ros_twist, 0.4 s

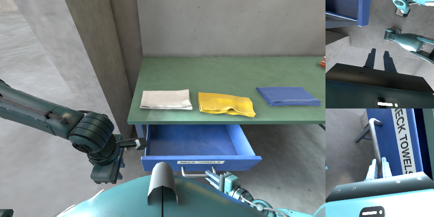R 296 -204 685, 69 45 -56, 63 1 78, 14. L 253 133 874, 0 -1 -100, -100 1 0, 24. Base. Head 0 45. Camera 111 0 1290, 71 0 -71, 0 -100 0

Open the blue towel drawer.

right_twist: {linear: {x: -0.088, y: 0.002, z: 0.000}, angular: {x: 0.00, y: -0.01, z: 0.01}}
right_gripper: {position: 0.000}
left_twist: {linear: {x: 0.000, y: 0.000, z: 0.000}, angular: {x: 0.00, y: 0.00, z: 0.00}}
left_gripper: {position: 0.024}
cmd_vel: {linear: {x: 0.000, y: 0.000}, angular: {z: 0.000}}
head: {pan: 0.00, tilt: 0.00}
